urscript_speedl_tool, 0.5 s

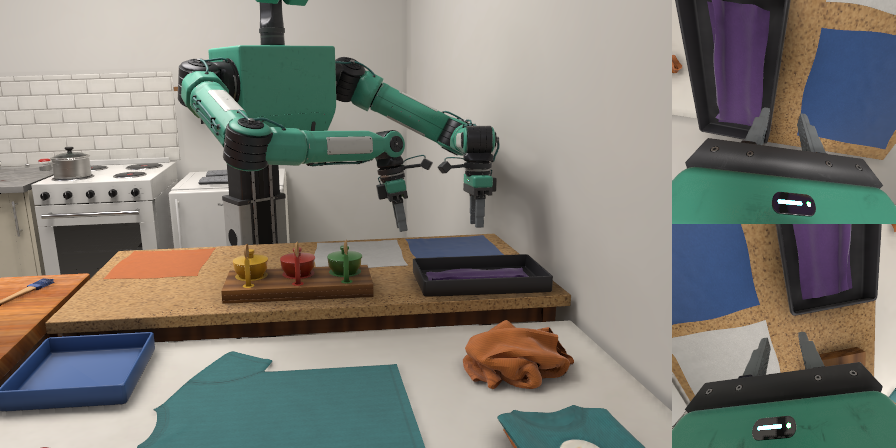R 158 379 1458, 17 98 -7, 2 -7 -100, 43. L 353 377 1466, -1 100 -7, -3 7 100, 42. Base. Camera 503, -1 25 97, 100 3 0

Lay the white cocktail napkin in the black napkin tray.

speedl(in_tool([-0.175, -0.062, -0.026, 0.06, -0.07, 0.01]), a=5) # right
rq_move(156) # right
speedl(in_tool([0.174, 0.062, 0.006, -0.06, 0.07, -0.01]), a=5) # left
rq_move(157) # left
set_base([0.000, 0.000, 0.000])
